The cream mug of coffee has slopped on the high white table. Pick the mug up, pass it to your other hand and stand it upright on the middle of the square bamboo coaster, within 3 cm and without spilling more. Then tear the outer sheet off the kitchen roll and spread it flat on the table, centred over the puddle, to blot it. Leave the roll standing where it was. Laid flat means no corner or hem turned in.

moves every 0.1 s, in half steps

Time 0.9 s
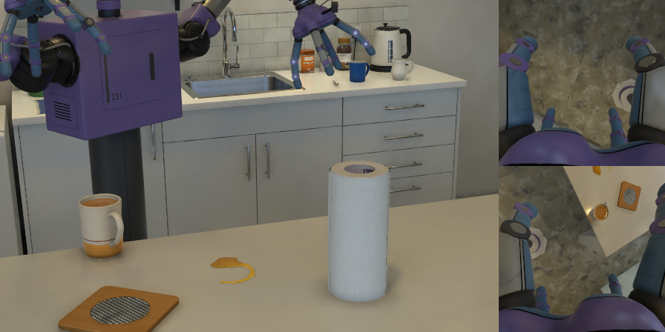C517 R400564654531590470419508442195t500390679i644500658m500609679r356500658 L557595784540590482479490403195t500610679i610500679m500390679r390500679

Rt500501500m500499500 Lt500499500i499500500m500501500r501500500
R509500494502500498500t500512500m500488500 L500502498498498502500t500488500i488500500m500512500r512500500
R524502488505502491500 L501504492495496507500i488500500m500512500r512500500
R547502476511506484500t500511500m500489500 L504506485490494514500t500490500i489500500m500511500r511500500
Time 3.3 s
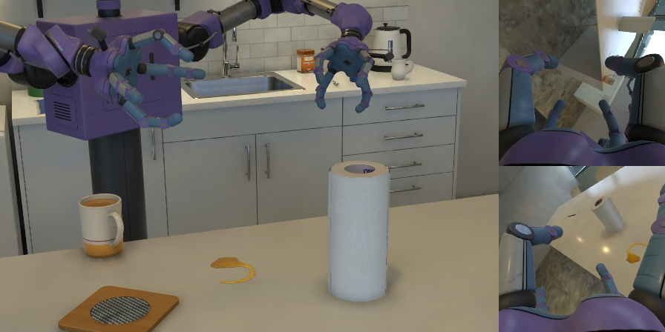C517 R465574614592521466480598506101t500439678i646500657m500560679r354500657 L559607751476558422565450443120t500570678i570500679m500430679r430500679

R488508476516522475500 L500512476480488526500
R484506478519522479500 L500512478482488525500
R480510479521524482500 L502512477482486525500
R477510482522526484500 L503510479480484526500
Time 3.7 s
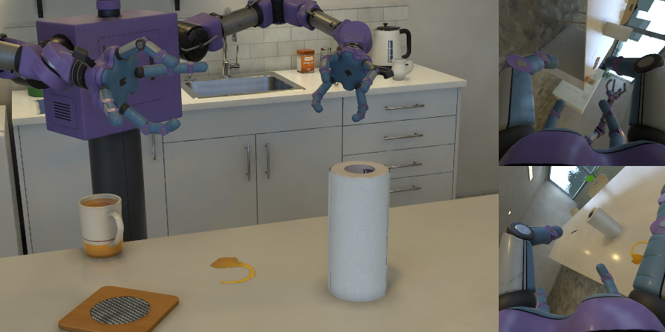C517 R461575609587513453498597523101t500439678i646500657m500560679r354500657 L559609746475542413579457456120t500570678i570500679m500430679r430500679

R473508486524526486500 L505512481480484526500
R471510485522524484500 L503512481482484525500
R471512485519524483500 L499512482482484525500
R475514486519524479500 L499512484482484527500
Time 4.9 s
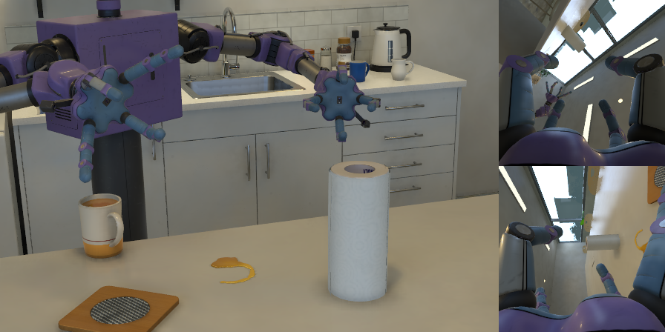C517 R446583600563508422553568550102t500439678i646500657m500561679r354500657 L559613736498497400600504498120t500570678i570500679m500430679r430500679

R483512497520518476500 L500492486493482532500
R483514497521518478500 L498496486497484533500
R479508495521518482500 L496504487499484533500
R468500491524522486500 L492512487501482532500
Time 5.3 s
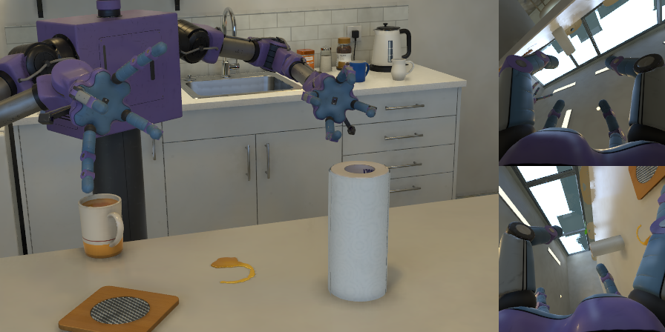C517 R442585599553512416569551551102t500439678i646500657m500561679r354500657 L558613733512496401595528510120t500570678i570500679m500430679r430500679

R466496493527520491500 L490512488499484533500
R472496501530514497500 L492504489495486533500
R474498513533510503500 L492500487493486534500
R475504520535508504500 L487498486495484533500
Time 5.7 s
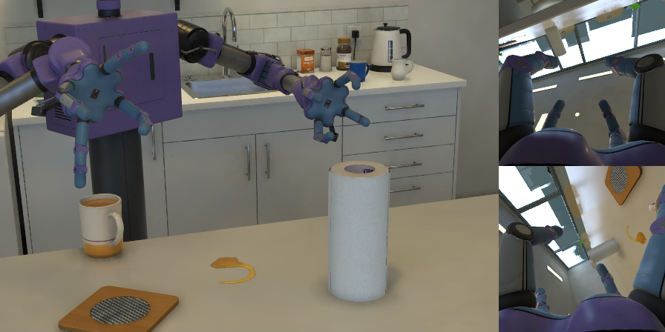C517 R436586600545531416575537554102t500439678i646500657m500561679r354500657 L557614731524498403583552519120t500570678i570500679m500430679r430500679

R476508524535510502500 L491500485497482531500
R472510527533510503500 L500500488500480526500
R470518529535512502500 L514504487504480526500
R467526530535514502500 L520504486506480525500
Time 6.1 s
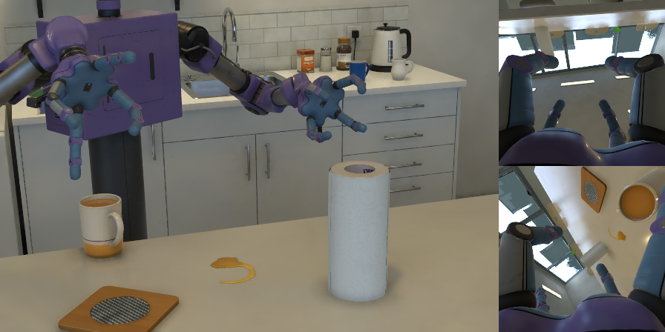C517 R430589607538552423580523556102t500439678i646500657m500561679r354500657 L559614728537505407567567531120t500570678i570500679m500430679r430500679

R472538529533516501500 L515502479507486529500
R477546530533518501500 L500496474505496532500
R481550532532518499500 L492492465506502534500
R483552531532518499500 L491492459508504533500
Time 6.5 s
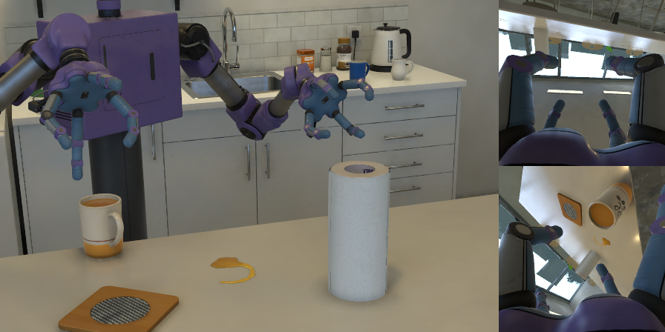C517 R425599614530568433586511549102t500439678i646500657m500561679r354500657 L559614722537518409549580535120t500570678i570500679m500430679r430500679

R483554533532518499500 L493492457510504533500
R486552535532518499500 L501498455512502535500
R489542528524514500500 L506500454512502535500
R491528518516510501500 L504498453512502533500
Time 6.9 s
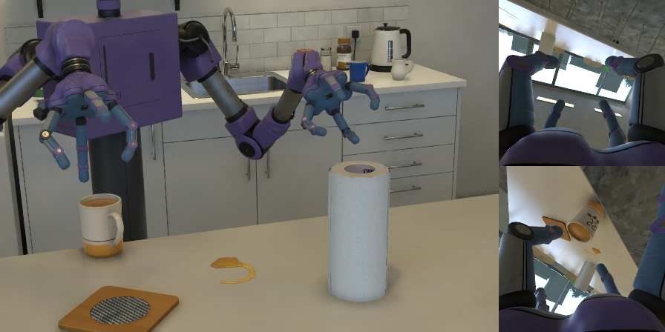C517 R422609621524579444592501540102t500439678i646500657m500561679r354500657 L558614712529533410528587540120t500570678i570500679m500430679r430500679

R495516509 L503498467510502523500
hold
hold
R500500502
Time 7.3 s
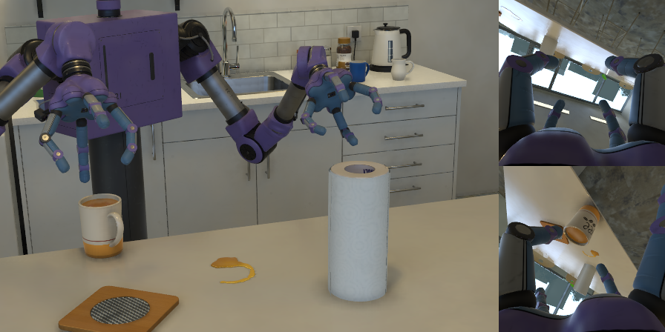C517 R422611622523581445592500539102t500439678i646500657m500561679r354500657 L558614709526537411522587543120t500570678i570500679m500430679r430500679

R500500500
L500500500
R500502498 L501500484504500512500
R501506494 L502500461510500525500
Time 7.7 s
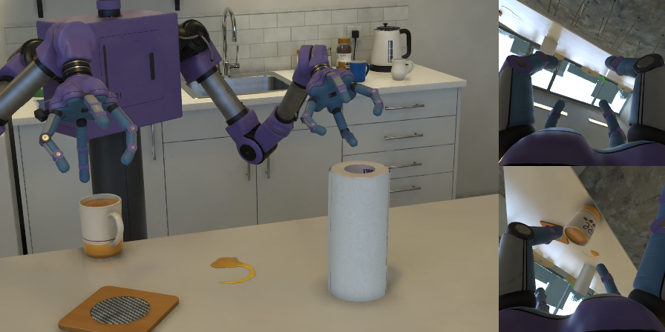C517 R421611621522581445592501539102t500439678i646500657m500561679r354500657 L559614707523541412517588545120t500570678i570500679m500430679r430500679

R502514488 L502496449514500532500
R504518485 L500496449516502532500
R505522481 L500496449516502532500
R506528475502500498500 L499496447517500532500
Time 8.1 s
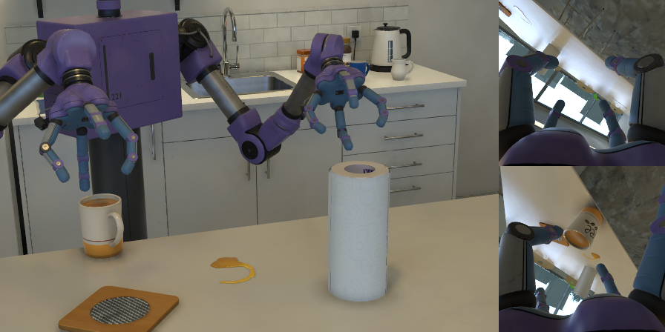C517 R422615618522581446592501539102t500439678i646500657m500561679r354500657 L558614696511554417497584554120t500570678i570500679m500430679r430500679

R508530472 L499494447517500532500
R508530472 L497492448519500531500
R508528476 L497494448519500531500
R507526479 L493492448519500529500
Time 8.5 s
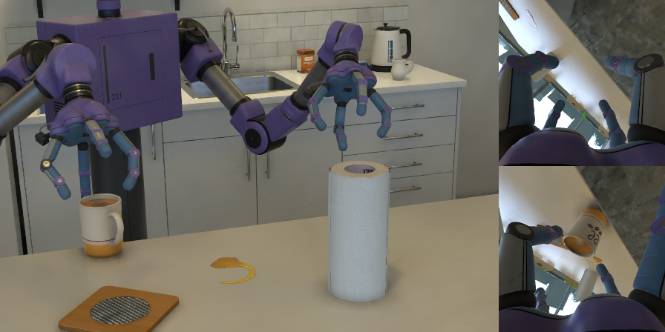C517 R423622612523581446592500539102t500439678i646500657m500561679r354500657 L557613684496566425478573565120t500570678i570500679m500430679r430500679

R507524483 L494492450519500529500
R507522483 L494492450521500529500
R506520487 L492492453521500529500
R504518489 L490490455521498527500
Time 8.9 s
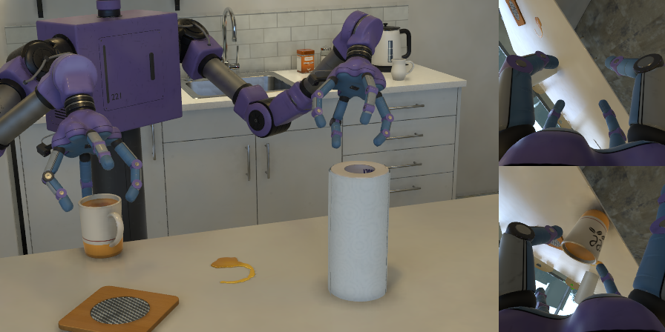C517 R425627609523581446592500539102t500439678i646500657m500561679r354500657 L555612674480574436464555575120t500570678i570500679m500430679r430500679

R505514491 L489490459520498525500
R505510491 L488492464518498525500
R503506495 L489494473515498520500
R502504498 L493496485510498512500
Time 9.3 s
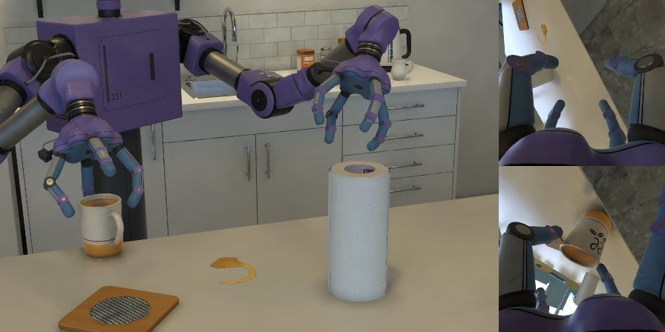C517 R425629607523581446592500539102t500439678i646500657m500561679r354500657 L552610668468578446455538581120t500570678i570500679m500430679r430500679

L495498493505498505500
hold
R500500500 L500500500500500500500
hold
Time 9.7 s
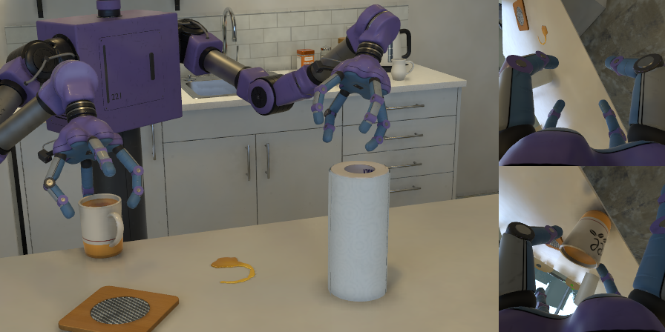C517 R425629607523581446592500539102t500439678i646500657m500561679r354500657 L552610667467578447454536581120t500570678i570500679m500430679r430500679

hold
Rt500503500m500497500
Rt500504500m500495500
Rt500504500
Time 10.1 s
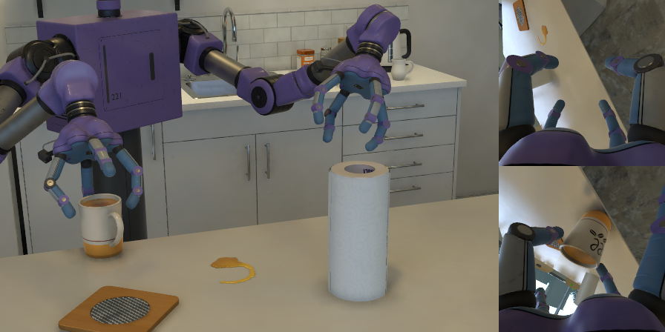C517 R425629607523581446592500539096t500442679i646500657m500558679r354500657 L552610667467578447454536581120t500570678i570500679m500430679r430500679

Rt500504500m500495500
Rt500504500m500495500
Rt500504500m500495500
Rt500504500m500495500
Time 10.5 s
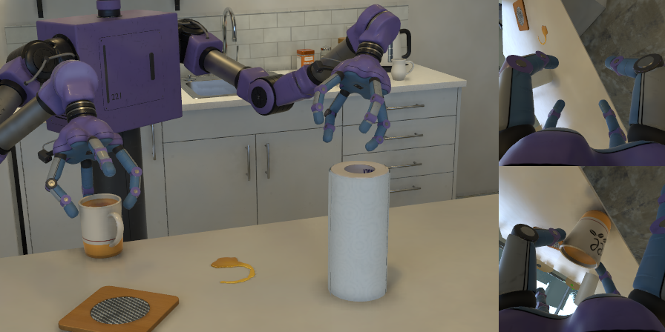C517 R425629607523581446592500539085t500447678i646500657m500552679r354500657 L552610667467578447454536581120t500570678i570500679m500430679r430500679

Rt500504500m500495500
Rt500504500m500495500
Rt500504500m500495500
Rt500499500m500495500
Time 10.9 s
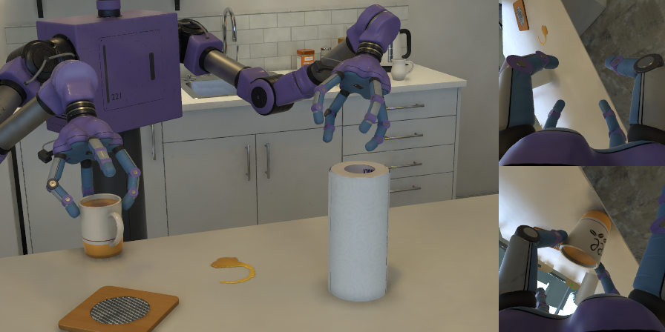C517 R425629607523581446592500539077t500450679i646500657m500547679r354500657 L552610667467578447454536581120t500570678i570500679m500430679r430500679

Rt500502500m500496499
Rt500514496i495500504m500480493r505500504
Rt500526490i492500506m500466484r508500506
Rt500530487i492500506m500460479r508500506
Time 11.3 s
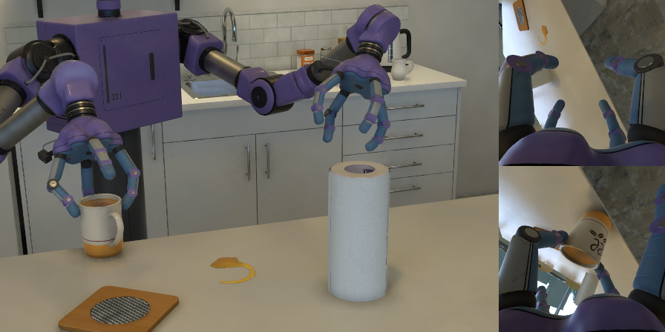C517 R425629607523581446592500539073t500452678i641500661m500545678r359500661 L552610667467578447454536581120t500570678i570500679m500430679r430500679

Ri492500506m500460480r508500506
Rt500529488i492500506m500459480r508500506
Ri492500505r508500505
Ri492500505r508500505
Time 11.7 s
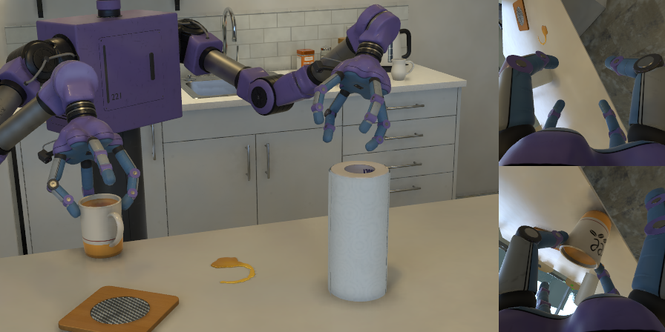C517 R425629607523581446592500539073t500452678i631500668m500545678r369500668 L552610667467578447454536581120t500570678i570500679m500430679r430500679

Ri492500505r508500505
hold
Ri493500504r507500504
R500498502i493500504r507500504
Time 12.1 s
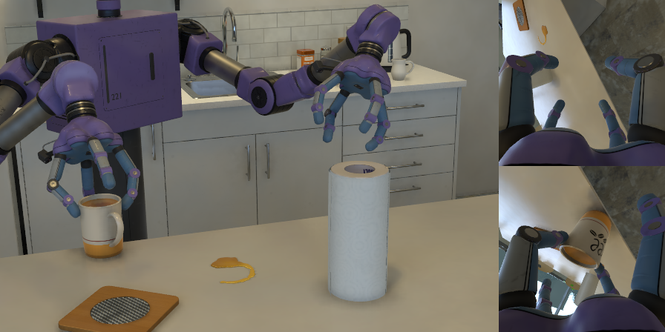C517 R425629607523581446592500539073t500452678i623500673m500545678r377500673 L552610667467578447454536581120t500570678i570500679m500430679r430500679

Ri493500504r507500504
Ri494500503r506500503
hold
hold
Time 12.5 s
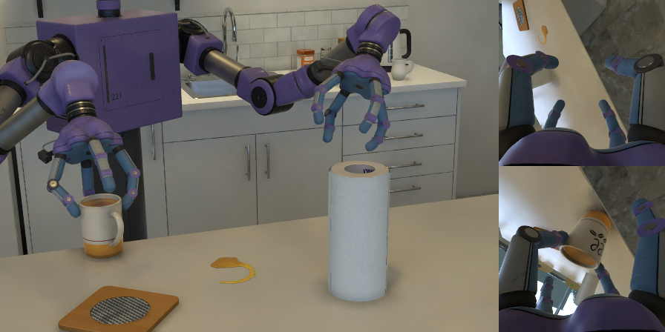C517 R425629607523581446592500539073t500452678i617500676m500545678r383500676 L552610667467578447454536581120t500570678i570500679m500430679r430500679

R500496502
hold
R500492500
R502488500500498500500
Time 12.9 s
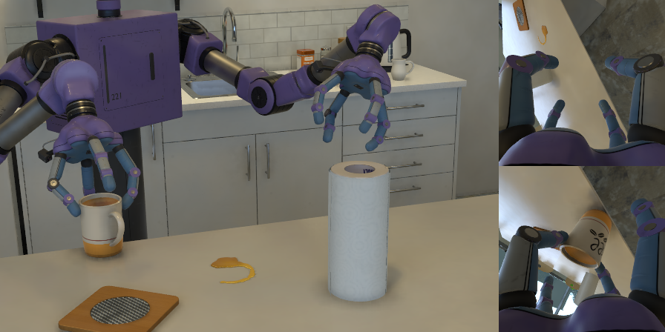C517 R426628607523581446592499539073t500452678i617500676m502545678r383500676 L552610667467578447454536581120t500570678i570500679m500430679r430500679

R504484501
R509484503500498500500i499500501m496459480r501500501
R517480505500496500500
R525482506498494500500
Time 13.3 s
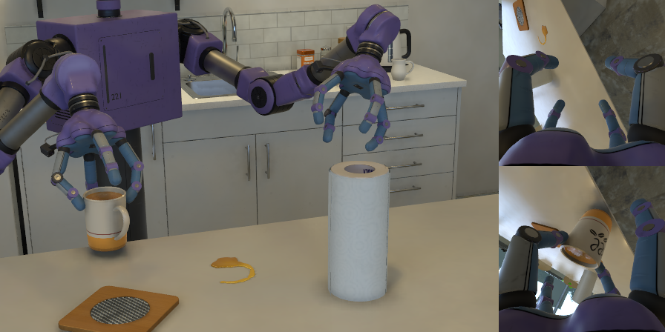C517 R428625607525581447591499541073t500452678i616500677m502545678r384500677 L552610667467578447454536581120t500570678i570500679m500430679r430500679

R536484508498492500500
R546486508500490502500
R557488511500488500500
R565492513498486500500
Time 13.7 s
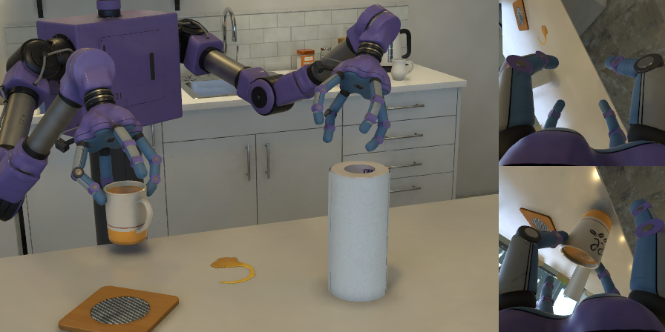C517 R439623609529581449587500549073t500452678i616500677m501545678r384500677 L552610667467578447454536581120t500570678i570500679m500430679r430500679

R572494516498482500500
R580496517500482500500
R582496517500482500500
R582496517498482500500
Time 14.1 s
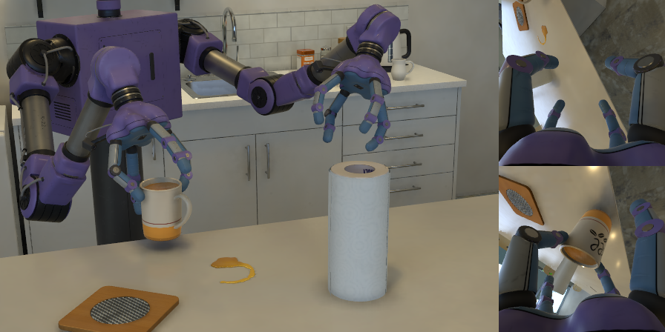C517 R457623613535582454579500561073t500452678i616500677m501545678r384500677 L552610667467578447454536581120t500570678i570500679m500430679r430500679

R580496517498482498500
R580496517498482498500
R580496517498482498500
R582496517500482498500m496459480
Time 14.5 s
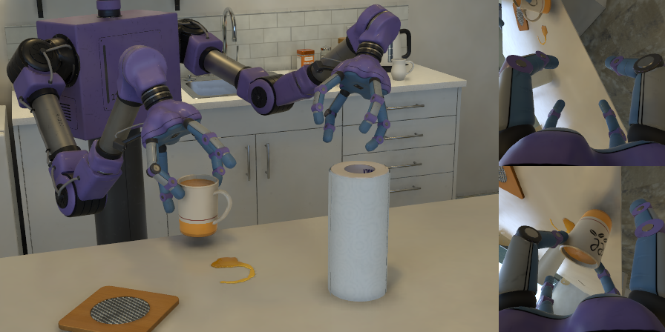C517 R474623616541581459570500571073t500452678i616500677m501545678r384500677 L552610667467578447454536581120t500570678i570500679m500430679r430500679

R582496515500482498500
R582496515498480498500
R582496517498480498500
R580496517500482498500
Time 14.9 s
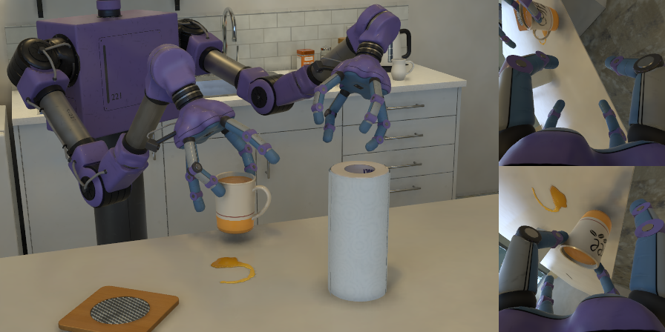C517 R492623620547582466559500581073t500452678i616500677m500545678r384500677 L552610667467578447454536581120t500570678i570500679m500430679r430500679

R580496515500482498500
R580496515500482498500
R575496514499484496500
R567498513499484496500
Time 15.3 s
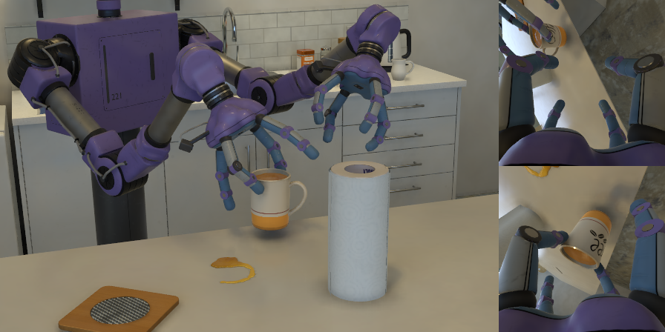C517 R509623623551582472548500588073t500452678i616500677m499545678r384500677 L552610667467578447454536581120t500570678i570500679m500430679r430500679

R557502511498486498500
R550502508498488498500
R539504506500492498500
R529506503500494498500
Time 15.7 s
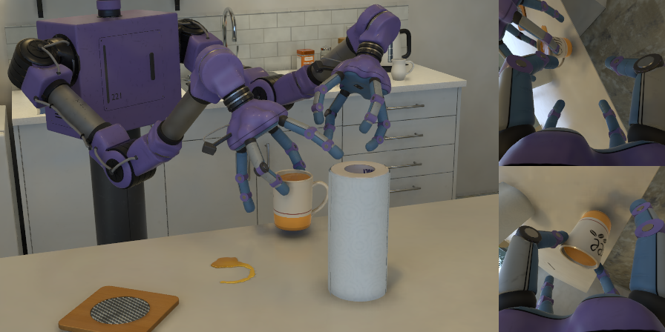C517 R520625625553582477540500592073t500452678i616500677m499545678r384500677 L552610667467578447454536581120t500570678i570500679m500430679r430500679

R519508503
R511508502500498498500
R504508501
R500508500500500498500
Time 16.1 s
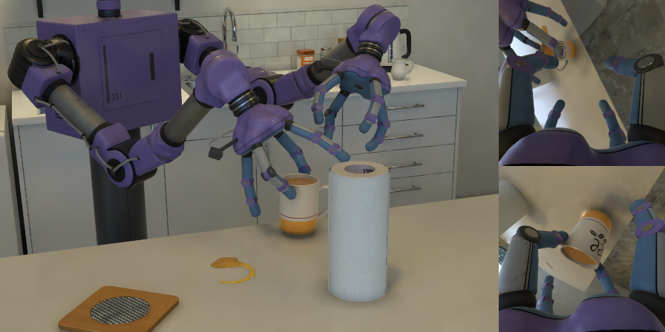C517 R522627626553581477539500592073t500452678i616500677m499545678r384500677 L552610667467578447454536581120t500570678i570500679m500430679r430500679

R498506500
R498502500500500498500
R500500500
hold
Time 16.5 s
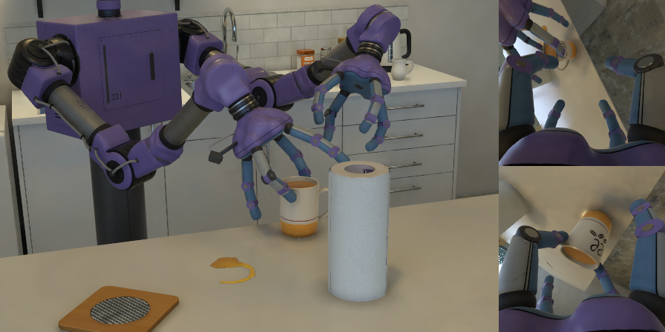C517 R522629626554581477539500592073t500452678i616500677m499545678r384500677 L552610667467578447454536581120t500570678i570500679m500430679r430500679

R498498500m499459480
hold
hold
hold
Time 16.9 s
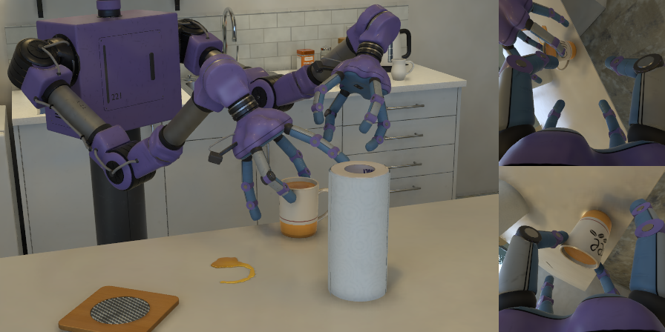C517 R522629626554581477539500592073t500452678i616500677m500545678r384500677 L552610667467578447454536581120t500570678i570500679m500430679r430500679

hold
hold
hold
hold
